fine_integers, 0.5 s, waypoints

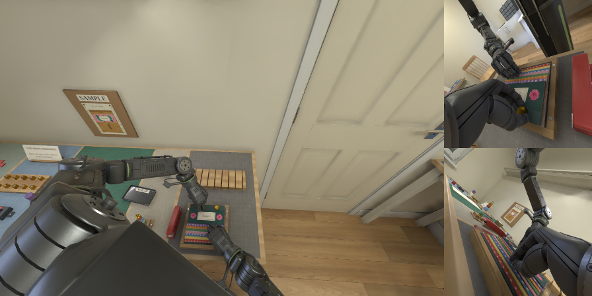R 270 204 39, 17 63 -76, 20 73 65, 0, tips 8 34 102, 17 38 104, 3 41 106, -10 51 101, -23 40 92. L 337 305 49, 0 0 -100, 26 97 0, 14, tips 15 -26 104, 20 -52 104, 5 -52 104, -8 -34 49, -18 -34 45. Base. Head 33 46. Camera 120 45 739, 58 38 -72, 54 -84 0
27039,20415,3949,3840,28394,10456,0,790,3439,10153,1682,3831,10412,320,4146,10640,-1011,5135,10148,-2344,3981,9163,33662,30544,4885,4098,31114,-2,1385,1483,-2575,10439,1999,-5249,10437,531,-5191,10423,-809,-3437,4946,-1802,-3358,4459,0,0,0,5721,8024

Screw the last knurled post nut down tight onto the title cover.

27078,20489,3721,3850,28408,10417,0,780,3228,10216,1662,3724,10306,358,3767,10462,-1007,5057,10144,-2333,4017,9162,33579,30628,4928,-8361,30271,-13,862,1428,-3749,9966,1929,-4983,10389,477,-4854,10283,-824,-3402,5481,-1813,-3259,4999,8,6,0,5718,8023
